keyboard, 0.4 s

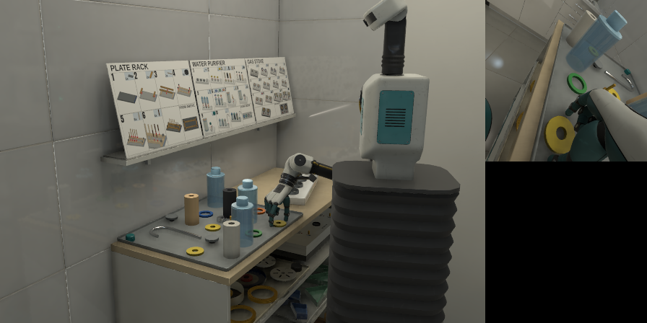R 137 633 1661, -1 100 0, -72 -1 -69, 45, tips 15 6 125, 15 87 126, 6 44 75, -10 40 66, -21 39 60. Base. Camera 654, 0 24 97, 100 0 0

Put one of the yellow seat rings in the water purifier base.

> f3 s1 x13 thumb 0 9 0 index 0 -11 0
